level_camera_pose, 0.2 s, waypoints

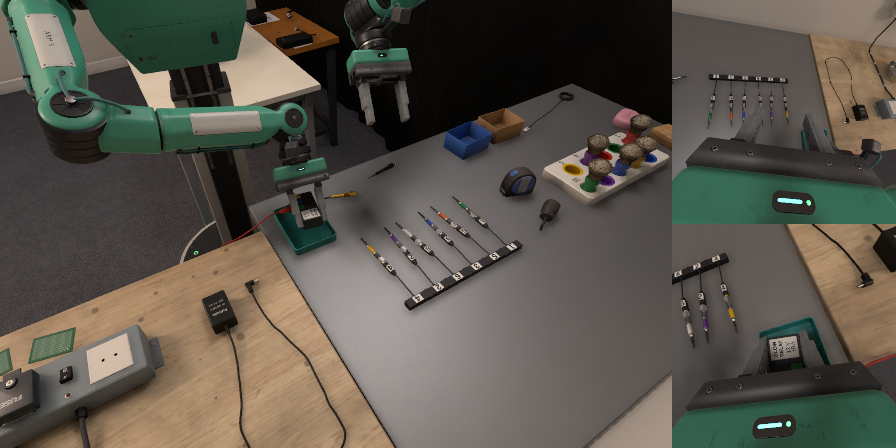R -67 586 584, 23 75 -63, -94 1 -33, 43. L 88 382 652, 16 66 -74, -95 -10 -29, 59. Camera 630, -2 72 70, 100 2 0
R483646396523575437406501467043 L522596413516566426405490471059

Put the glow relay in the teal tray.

R483648396523575438406501466034
